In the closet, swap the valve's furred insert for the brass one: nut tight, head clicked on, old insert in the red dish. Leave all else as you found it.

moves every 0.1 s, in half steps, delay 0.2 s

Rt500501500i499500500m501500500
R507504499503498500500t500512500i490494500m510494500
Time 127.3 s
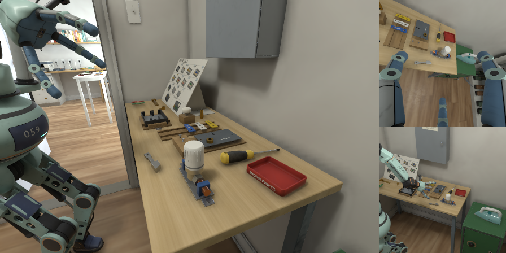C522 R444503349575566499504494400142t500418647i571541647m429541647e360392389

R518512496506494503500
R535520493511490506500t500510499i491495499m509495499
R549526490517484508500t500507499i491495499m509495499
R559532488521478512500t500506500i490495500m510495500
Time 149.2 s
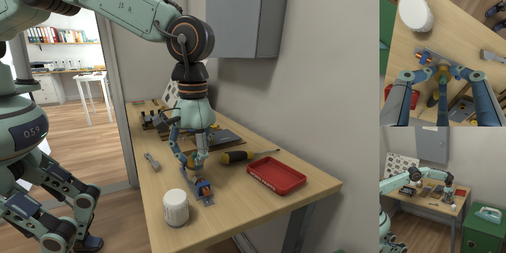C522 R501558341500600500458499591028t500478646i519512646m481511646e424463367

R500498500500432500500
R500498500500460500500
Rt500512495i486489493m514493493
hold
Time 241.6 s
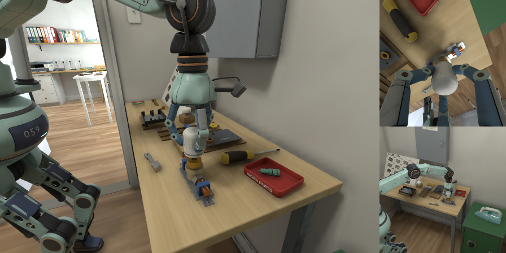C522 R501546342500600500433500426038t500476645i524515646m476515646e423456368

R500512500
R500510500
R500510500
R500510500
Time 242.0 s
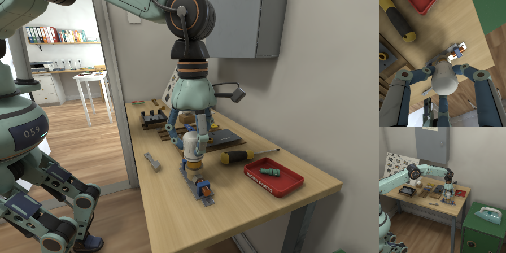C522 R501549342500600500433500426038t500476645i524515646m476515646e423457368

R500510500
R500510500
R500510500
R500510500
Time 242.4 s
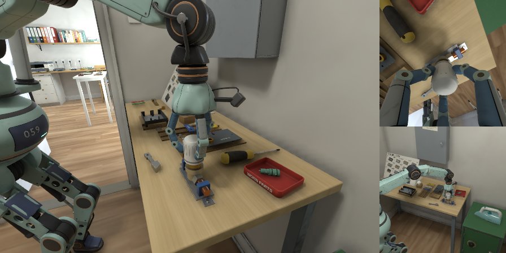C522 R501551342500600500433500426038t500476645i524515646m476515646e423459368

R500510500
R500510500
R500510500
R500510500
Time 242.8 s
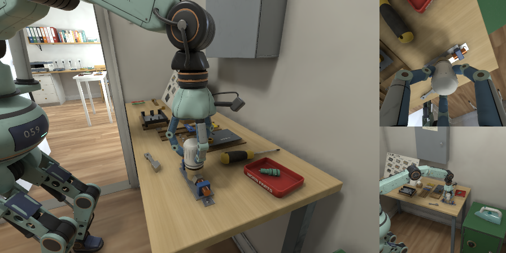C522 R501553342500600500433500426038t500476645i524515646m476515646e424460368

R500512500
R500516500
R500520500
R500524500t500532481m542476467
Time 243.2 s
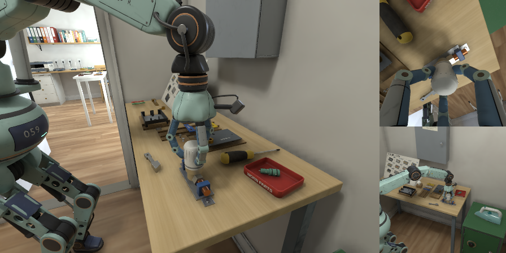C522 R501555342500600500433500426038t500476645i524515646m476515645e424461368

R500528500t500534479i459475468m541475468
R500532500
R499534499
R499532499
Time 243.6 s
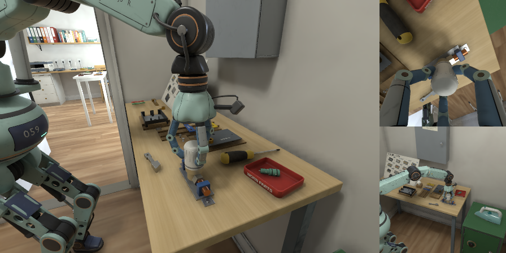C522 R501555342501600499433500426038t500476645i524516645m476515645e424461368

R501502499
hold
hold
hold
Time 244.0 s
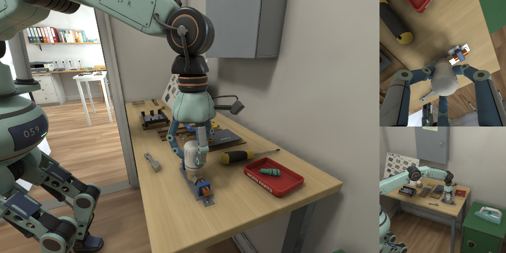C522 R501555342500600500433500426038t500476645i524515645m476515645e424461368

hold
hold
R499502499
R499498499
hold
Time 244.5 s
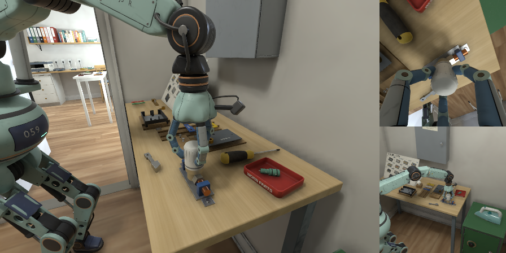C522 R501555342500600500433500426038t500476645i524516645m476515645e424461368

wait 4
Rt500518492i477485488m524486488
Rt500501500i499500500m501500500
R500498500t500498500i501501500m499501500
R500496500t500497500i503502500m497502500
R500486500t500489500i509505500m492505500
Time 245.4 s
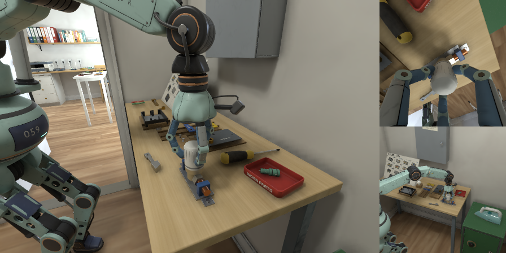C522 R501555342500600500433500426041t500474646i525516646m474515646e424461368

R499472501t500474500i522511500m479512500
R499452501t500466500i528515500m472516500
R497438500499500496500t500463500i532518500m468518500
R487428504496500484500t500469500i527515500m473515500
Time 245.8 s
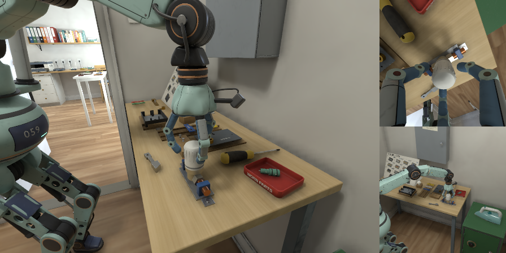C522 R501550342500600500433500426074t500455647i539523647m461523647e423459368

R475426509491500475500
R462432513490500470500
R454444516491500472500t500498500
R452452517493500473500
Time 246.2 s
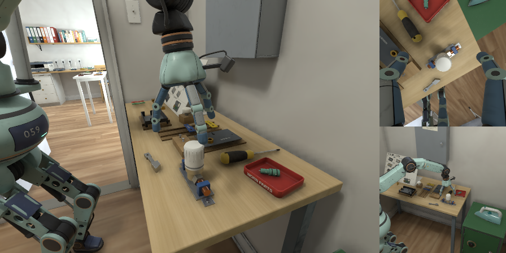C522 R498535343514599495433506426142t500419647i570541647m430540647e416439371

R456460516494498477500
R466470512496498484500
R476480507496500490500
R489492503
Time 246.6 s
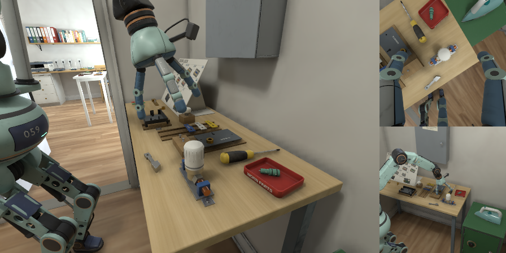C522 R489524346533594490436514425142t500418647i571541647m429541647e402417377

R497498500
hold
hold
hold
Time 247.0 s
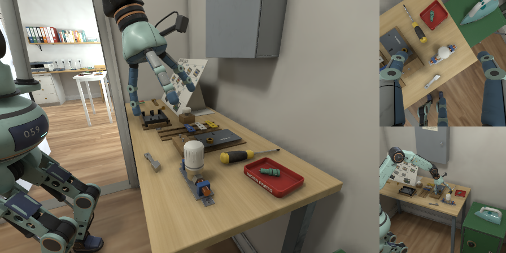C522 R487522346536593488436515425142t500418647i571541647m429541647e397413379

hold
hold
hold
hold
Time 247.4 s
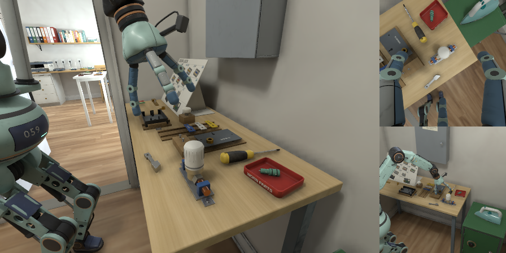C522 R487522346535593488436515425142t500418647i571541647m429541647e397413379

hold
hold
hold
hold
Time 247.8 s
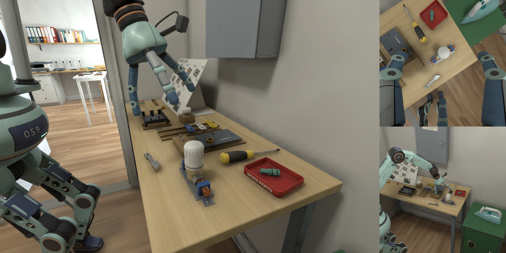C522 R487522346535593488436515425142t500418647i571541647m429541647e397413379

done
